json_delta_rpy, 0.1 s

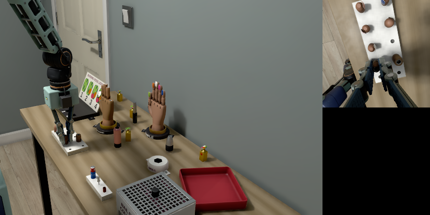R 337 344 47, 0 0 -100, 100 2 0, 13. Base. Camera 65 -604 575, 53 75 -40, 82 -57 3

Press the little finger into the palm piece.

{"arm": {"position": {"x": 4.7, "y": 0.6, "z": 11.2}, "grip": 0.00}}
